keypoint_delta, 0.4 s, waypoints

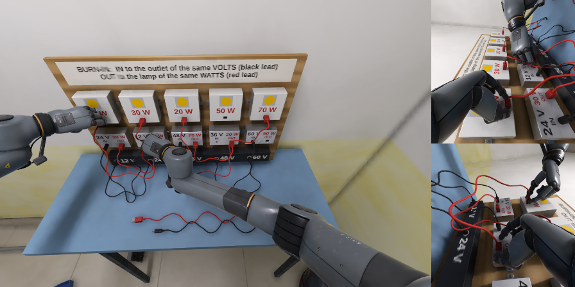R -224 537 508, -9 62 78, -92 -34 17, 17, tips 17 23 124, 26 70 125, 6 44 73, -13 41 67. L -397 414 503, 1 62 79, -94 27 -20, 8, tips 13 -28 124, 25 -60 125, 6 -45 64, -14 -43 57. Base. Camera 725, 0 72 70, 100 0 0

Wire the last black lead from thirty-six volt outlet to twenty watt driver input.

R500480460496498501504502499t499499500i500499500m500500500r500500501 L500481460492500498508496502t504504499i501491500m500501509r500503508 B499500502
